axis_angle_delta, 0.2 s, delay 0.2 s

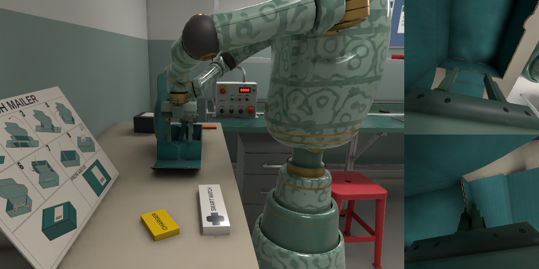R 451 -203 17, 26 0 -96, 3 -100 1, 4. L 432 22 82, 0 0 -100, -100 1 0, 59. Base. Camera 334 938 361, 2 -96 -28, -100 -3 1

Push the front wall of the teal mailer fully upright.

right position: 0.0 0.0 -1.2; rotation: 0.17 0.94 0.29 0.3; gripper: 0.5
left position: 0.1 0.0 -1.0; rotation: 0.08 -0.99 0.14 0.3
base: 0.0 0.0 0.0
